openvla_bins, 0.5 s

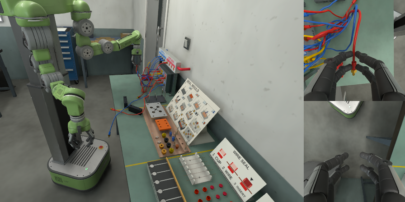R -333 204 838, -6 85 52, 93 -14 33, 27, tips 18 -21 147, 18 21 146, -18 22 146, -18 -21 146. L -140 -333 1601, -3 94 35, -99 2 -14, 2, tips 19 8 148, 18 -10 148, -18 -12 145, -18 10 145. Base. Camera 756, 6 -85 -52

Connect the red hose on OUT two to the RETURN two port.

128 128 128 128 128 128 53 128 128 128 128 128 128 128 128 128 128 128 128 170 114 82 140 196 166 0 128 128 128 128 128 128 128 128 128 128 128 128 128 128 128
